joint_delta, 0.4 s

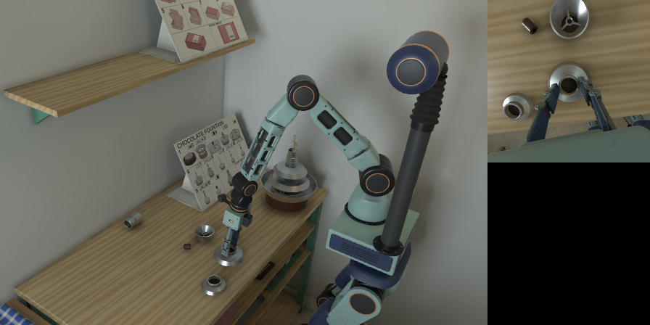R joints -22 42 9 119 -37 15 60, 429 210 825, 14 1 -99, 7 -100 0, 49. Torso joints 398. Base. Camera -223 1291 1897, 43 -75 -50, -85 -53 6

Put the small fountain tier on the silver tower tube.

R455473446508648496366488 B500500500
